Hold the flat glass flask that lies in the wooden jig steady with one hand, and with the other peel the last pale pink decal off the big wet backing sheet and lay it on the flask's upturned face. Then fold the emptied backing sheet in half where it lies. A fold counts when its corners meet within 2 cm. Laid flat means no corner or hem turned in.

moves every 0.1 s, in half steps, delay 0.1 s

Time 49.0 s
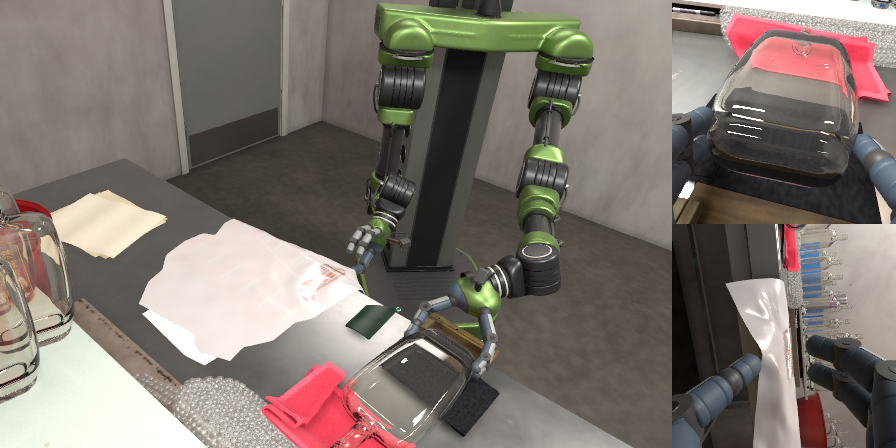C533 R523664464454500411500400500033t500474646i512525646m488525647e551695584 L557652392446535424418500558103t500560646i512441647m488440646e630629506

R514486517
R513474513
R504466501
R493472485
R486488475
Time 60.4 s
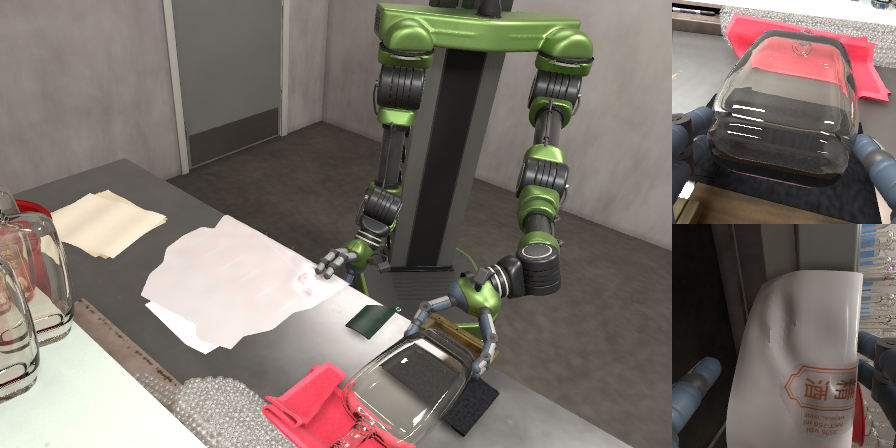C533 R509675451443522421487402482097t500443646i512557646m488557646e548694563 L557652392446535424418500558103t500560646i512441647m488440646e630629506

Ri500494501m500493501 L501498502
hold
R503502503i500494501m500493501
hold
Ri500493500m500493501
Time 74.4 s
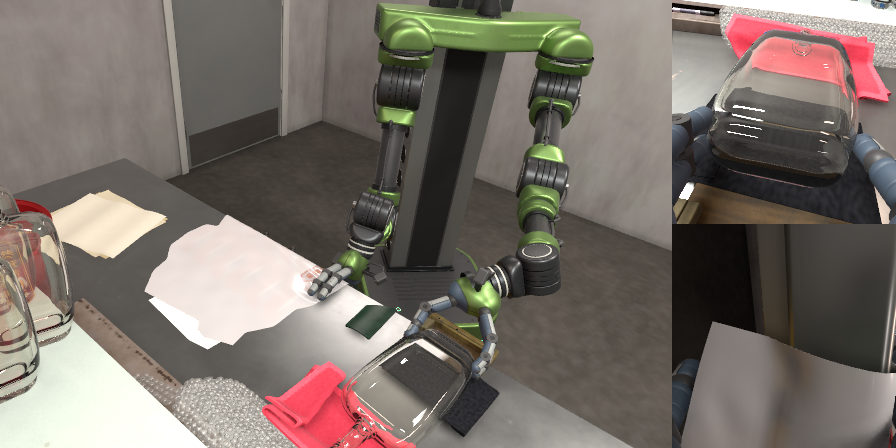C533 R508677438451539422479408467125t500429646i512571646m488572646e544689545 L557652392446535424418500558103t500560646i512441647m488440647e630629506

R501502502502500499500i500495502
R500498500509500495500
R499496498516500491500i500494502
R496496493516500491500m500493502
R491496486514500491500i500493501
R488498483m500493502
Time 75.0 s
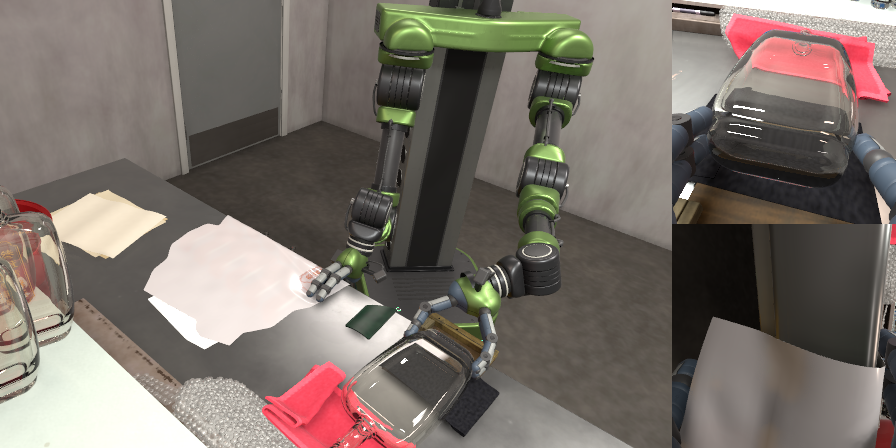C533 R507677437453545424476411462125t500429646i512571647m488571646e543688541 L557652392446535424418500558103t500560646i512441647m488440647e630629506

R486500482509500495500m500493502
Rm500493502
R494502494
Ri500494502
Rm500493502
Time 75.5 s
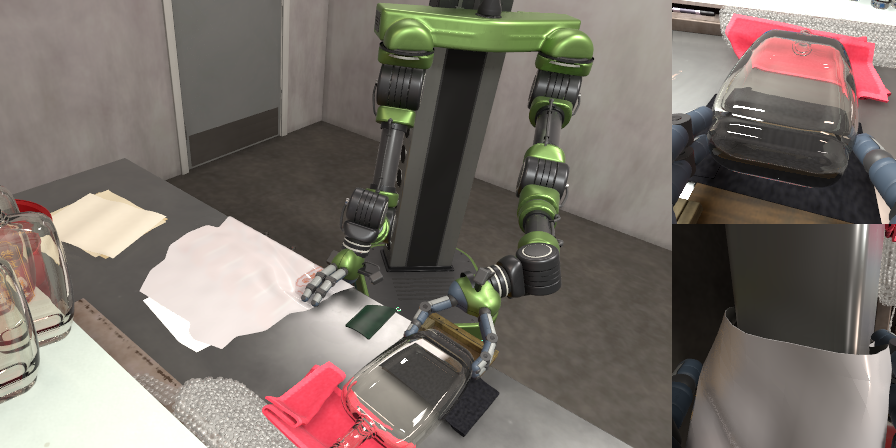C533 R506676435454548426474412459124t500429646i512570646m488571646e542685536 L557652392446535424418500558103t500560646i512441647m488440647e630629506

hold
hold
R501484516498500501500i500493503m500493502
R502468539493500504500
R502470577486500509500
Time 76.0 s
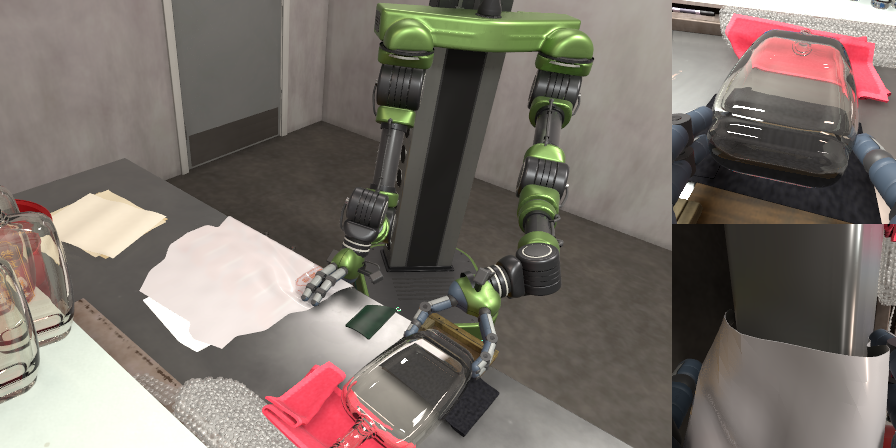C533 R506676435454548425475412459122t500429646i512568647m488568647e542685537 L557652392446535424418500558103t500560646i512441647m488440647e630629506

R500484609483500512500i500501500m500501500
R497508614482500510500i500505498m500504499
R495526601486500509500m500505499
R493532568m500504499
R492530539i500502499
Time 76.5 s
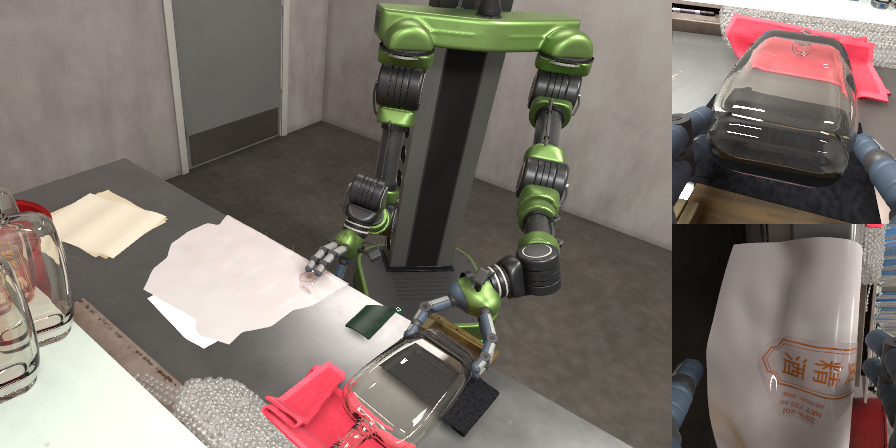C533 R505675454451537421480407469122t500429646i512568647m488568647e545692555 L557652392446535424418500558103t500560646i512441647m488440647e630629506

R490518509502500499500
R488508489505500496500
R488502475507498496500
R485498467507496496500i500497501m500497501
R486498464509496495500i500496502m500496501
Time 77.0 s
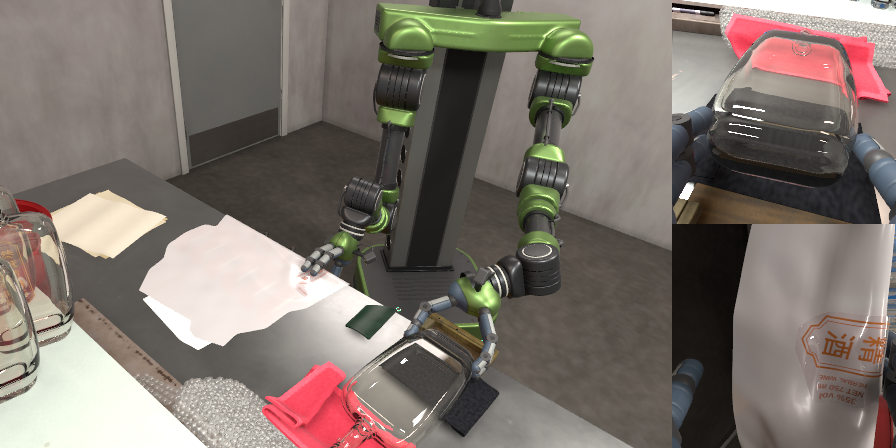C533 R503678455452538421480408468126t500429646i512573645m488573646e545693559 L557652392446535424418500558103t500560646i512441647m488440647e630628506

R484498465509496495500m500495501
R484498463509496495500i500495502
R484498463509496495500m500494502
R484498463509496495500i500494502
R486498464509496495500i500494502m500494502
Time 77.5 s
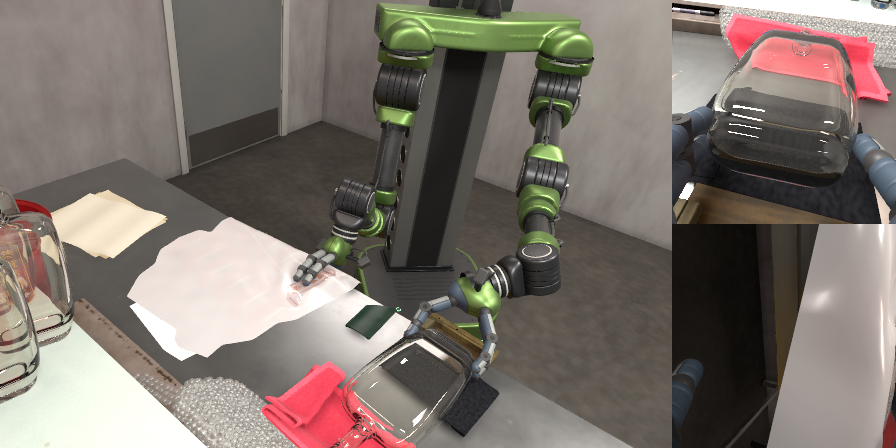C533 R499677448455543422478410463126t500429646i512573646m488573645e542691550 L557652392446535424418500558103t500560646i512441647m488440647e630629506

R489498474i500493502m500493502
Rm500493503
Ri500493503m500493503
Ri500493503m500493503
Ri500492503m500492503
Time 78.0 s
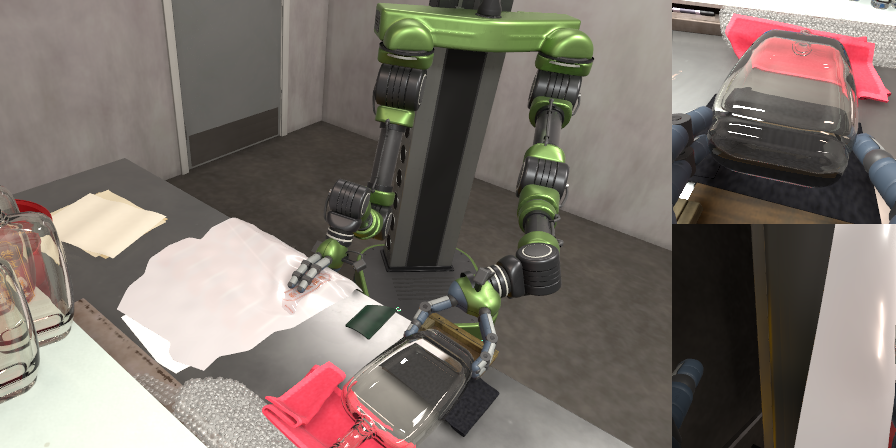C533 R498677444457546422478411460125t500429646i512572646m488572646e539689544 L557652392446535424418500558103t500560646i512441647m488440647e630629506

Ri500492502
hold
Ri500492502m500492502
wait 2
Ri500492502m500492502
Rt500502500i500494502m500494502
R504488507498500501500t500510500i500498501m500498501
R509466516491500505500t500512500i500499500m500499500
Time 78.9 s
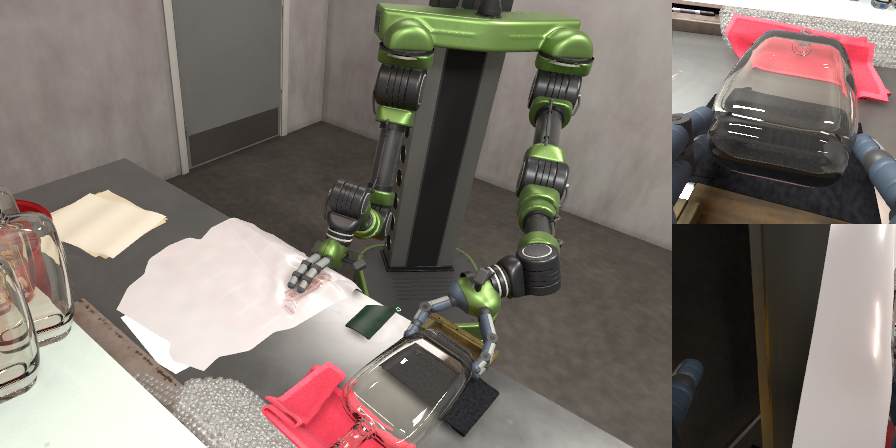C533 R498677443457546422478411460124t500429646i512571647m488571646e539689544 L557652392446535424418500558103t500560646i512441647m488440647e630628506

R526456540482504504500t500511500i500499500
R545456567474510498500t500511500i500501500m500501500
R560468588472514492500t500511500m500501500
R565478595471516488500t500511500i500501500
R556480581477516487500t500511500
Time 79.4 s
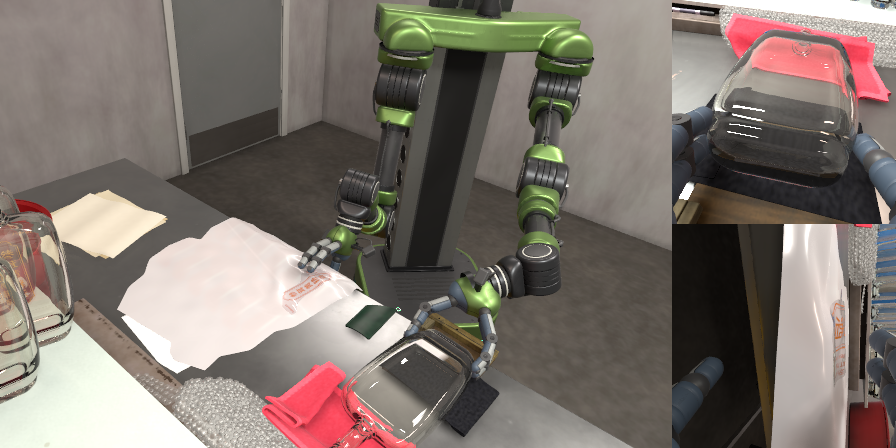C533 R503670452454536419476407472106t500447646i512570647m488570647e543692553 L557652392446535424418500558103t500560646i512441647m488440647e630629506

R542480558480516485500t500511500
R526478534482516478500t500511500
R514480517484518471500t500512500
R507476508484520465500t500512500
R505474503486522463500t500501499i500499500m500498500
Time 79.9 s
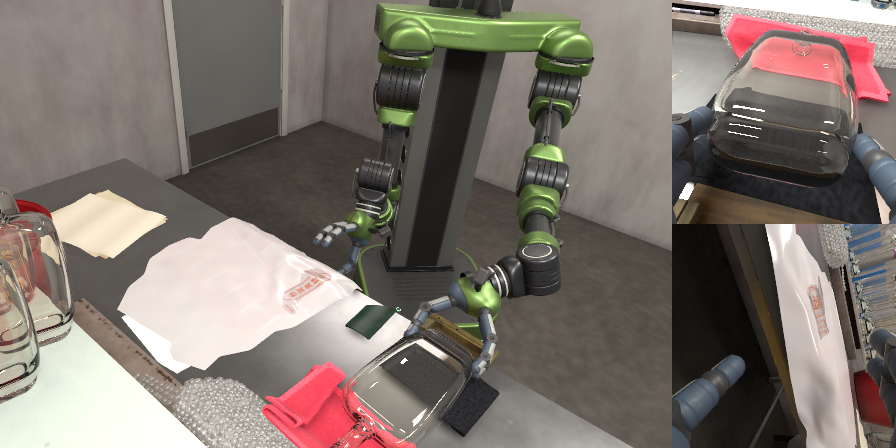C533 R511667463449531420465407487092t500462646i512570647m488570647e547694565 L557652392446535424418500558103t500560646i512441647m488440647e630628506

R504472501485522461500t500503499i500494501m500493501
R504472499485522461500t500505500i500496500m500496500
R502472499485522461500t500505500i500489499m500489499
R501470497486522463500t500504500i500490499m500490499
R501470497486522463500t500502500i500490499m500489499
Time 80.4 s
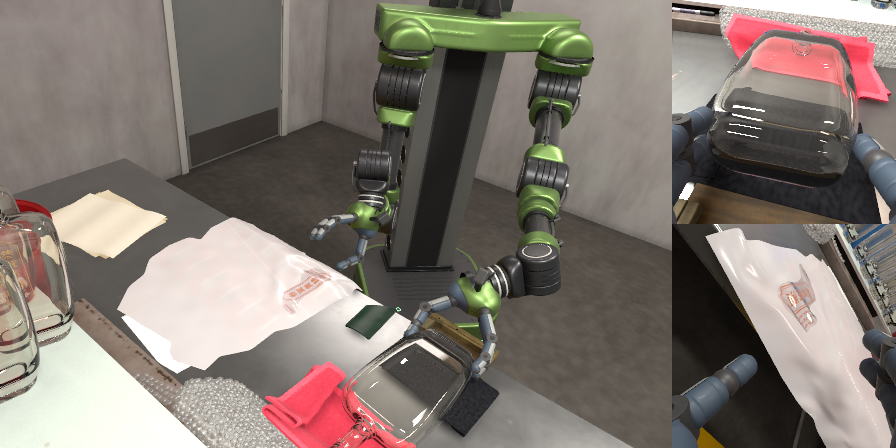C533 R512661463446537425439421505075t500472645i512564647m488563647e546693559 L557652392446535424418500558103t500560646i512441647m488440647e630629506

R501468497486522463500i500488500m500488500
R502470499485522461500i500488500m500487500
R502470499485522461500i500487500m500487500
R502470499485522461500i500488500m500488500
R499470498486522463500i500488500m500488500
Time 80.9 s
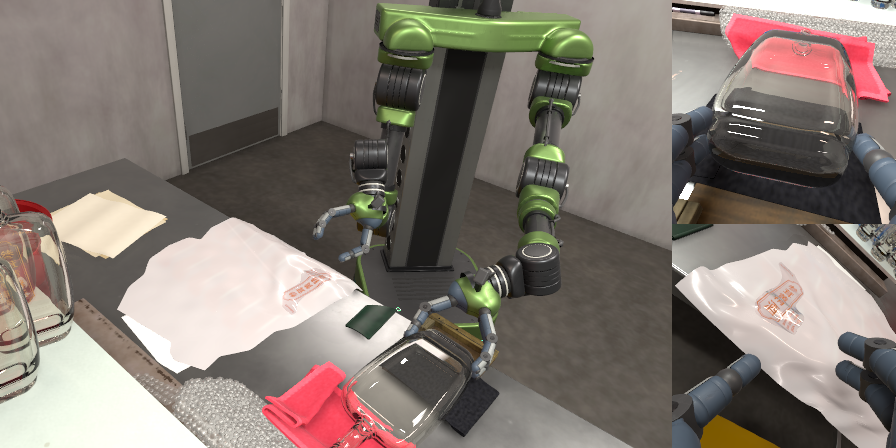C533 R512656463445545429422442523054t500474645i512546646m488544646e543692553 L557652392446535424418500558103t500560646i512441647m488440647e630629506

R499472496486522463500i500488500m500488500
R498476494486522463500i500488500m500488500
R497476490488524464500t500501500i500499500m500499500
R496478487495526464500t500505499i500498500m500498500
R492478482501530466500t500499500i500495500m500496500
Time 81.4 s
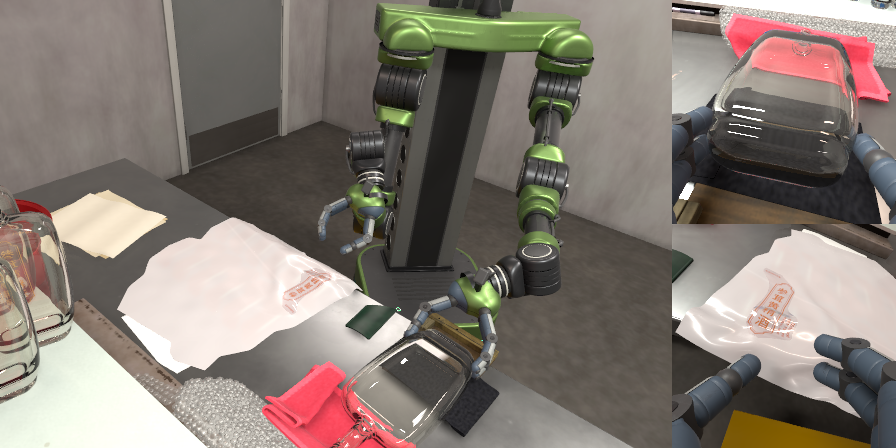C533 R511651462447553433415467541038t500474645i512530647m488529646e540690548 L557652392446535424418500558103t500560646i512441647m488440647e630629506

R490482476508530466500t500499500i500495500m500495500
R489486472510532467500i500495500
R488488470510532467500t500502500i500499500m500499500
R488488470511532469500t500499500i500498500m500499500
R486486471511532469500
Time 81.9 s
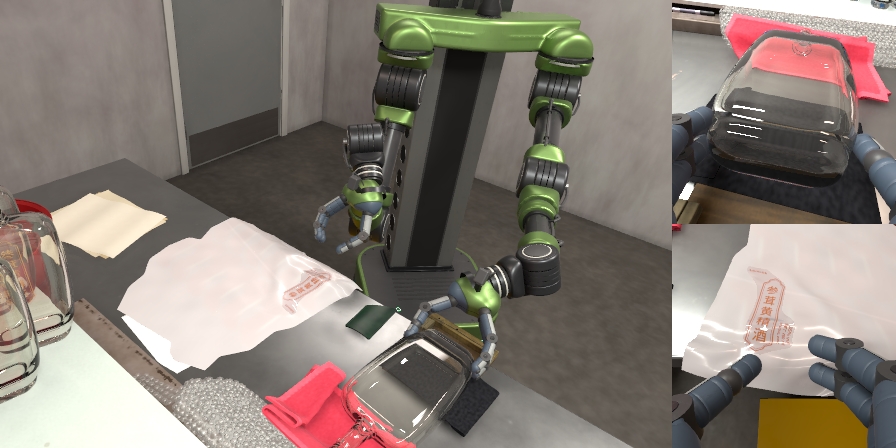C533 R509648457449568447420485558034t500475645i512526647m488526646e536684535 L557652392446535424418500558103t500560646i512441647m488440647e630629506

R486488471510532467500
R486488471510532467500
R486492471510532467500
R484496471513530468500
R484502471517526469500
